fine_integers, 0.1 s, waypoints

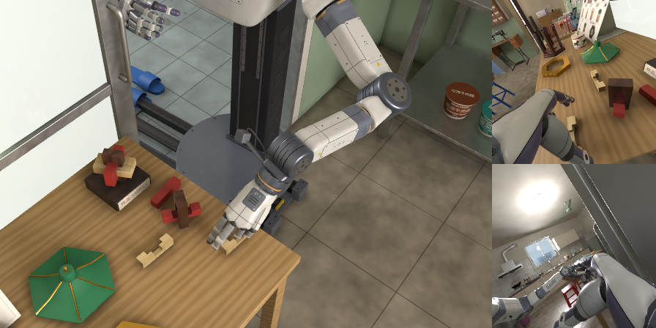R 321 -2 280, -29 94 -15, 86 33 39, 96, tips 15 -12 123, 21 106 124, 4 106 125, -13 107 122, -28 104 102. L 580 377 58, 2 -30 -95, -100 -4 -1, 96, tips 15 12 123, 24 -106 124, 6 -106 125, -10 -41 66, -21 -39 59. Camera 1147 766 1089, -54 -34 -77, -58 82 5
32084,-166,27967,-7909,-17099,-12054,9600,1493,-1201,12307,2112,10563,12425,394,10631,12533,-1256,10666,12163,-2813,10435,10223,57969,37728,5803,21001,-20278,3251,9600,1475,1182,12277,2364,-10574,12430,628,-10643,12533,-952,-4059,6595,-2111,-3908,5932

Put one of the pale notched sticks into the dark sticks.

32086,-172,27968,-7906,-17102,-12052,9600,1492,-1200,12307,2112,10562,12425,393,10631,12533,-1256,10666,12164,-2813,10435,10223,57561,39432,5095,19535,-21676,2811,9600,1480,1193,12273,2350,-10503,12452,626,-10661,12530,-963,-4106,6525,-2092,-3916,5936
